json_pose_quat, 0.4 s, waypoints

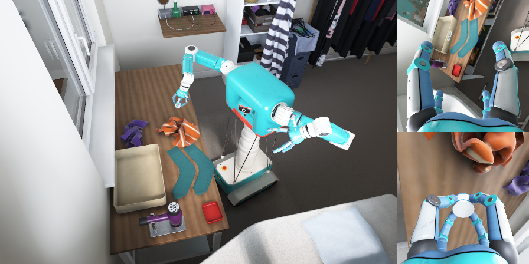R 427 -331 107, 36 -4 -93, 63 -72 28, 33, tips 0 -23 123, 23 0 122, 0 24 122, -23 0 122. L 271 436 395, 55 -53 -64, -73 -68 -7, 126, tips 0 73 123, 73 0 123, 0 -73 123, -73 0 123. Base. Camera 1014 976 1382, -33 -58 -74, -87 50 0
{"right": {"position": [0.427, -0.331, 0.107], "rotation": [0.089, 0.913, 0.362, 0.163], "gripper": 0.033, "thumb": [0.000, -0.023, 0.123], "index": [0.023, 0.000, 0.122], "middle": [0.000, 0.024, 0.122], "ring": [-0.023, 0.000, 0.122]}, "left": {"position": [0.271, 0.436, 0.395], "rotation": [0.141, 0.825, -0.375, 0.399], "gripper": 0.126, "thumb": [0.000, 0.073, 0.123], "index": [0.073, 0.000, 0.123], "middle": [0.000, -0.073, 0.123], "ring": [-0.073, 0.000, 0.123]}, "base": [0.000, 0.000, 0.000]}

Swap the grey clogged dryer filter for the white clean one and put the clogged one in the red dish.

{"right": {"position": [0.427, -0.333, 0.206], "rotation": [0.090, 0.913, 0.362, 0.166], "gripper": 0.018, "thumb": [0.000, -0.010, 0.117], "index": [0.006, 0.000, 0.115], "middle": [0.000, 0.006, 0.115], "ring": [-0.006, 0.000, 0.115]}, "left": {"position": [0.271, 0.436, 0.494]}}
